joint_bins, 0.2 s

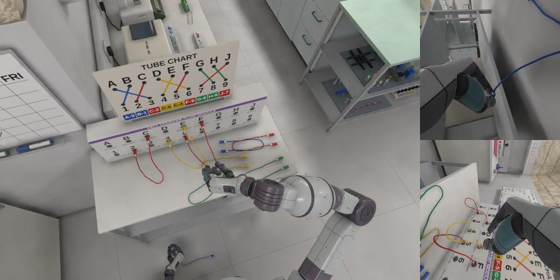R joints 169 50 -71 115 91 -59 -32, 733 -59 1105, 87 4 -50, -2 100 5, 8, tips 21 38 153, 23 78 155, 9 55 92. L joints 52 64 -68 114 110 35 -131, 583 266 185, 83 24 -51, -30 95 -3, 0, tips 21 -45 152, 24 -72 154, 9 -56 79. Torso joints 25. Base. Camera 427 47 2002, 42 -13 -90, -29 -96 0

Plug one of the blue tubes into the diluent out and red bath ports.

128 128 128 128 128 128 128 17 128 128 128 128 128 128 128 128 128 116 133 132 137 109 159 127 0 128 128 128 128 128 128 128 128 128 128 128 128 128
